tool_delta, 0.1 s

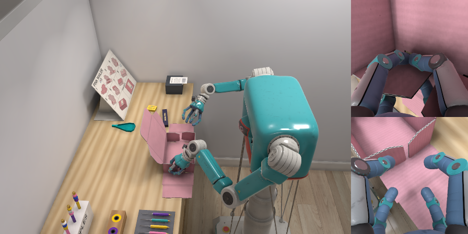R 13 1256 1467, -54 53 -65, -30 60 74, 52, tips 0 -33 123, 33 0 123, 0 33 123, -33 0 123. L -85 1326 1164, -62 79 3, 60 45 67, 1, tips 0 6 122, 7 0 122, 0 -8 122, -8 0 122. Base. Camera 2196, -3 64 77, 100 5 0

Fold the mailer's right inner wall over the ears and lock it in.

R465508489498512505499t500500500i500500500m500499500r500500500 L494506509499499501499t500475479i462500461m500537463r535500465 B500500500
